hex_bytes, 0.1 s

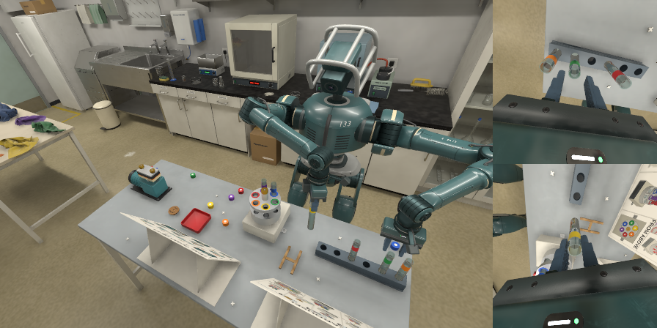R 188 671 579, -1 100 -1, -7 -1 -100, 22. L 431 763 446, 0 100 0, -87 1 49, 36. Base. Camera 943, -5 63 78, 100 8 0

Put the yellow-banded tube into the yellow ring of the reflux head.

6F379E78C8067FF83CDDA800800800800800800ABE800800800
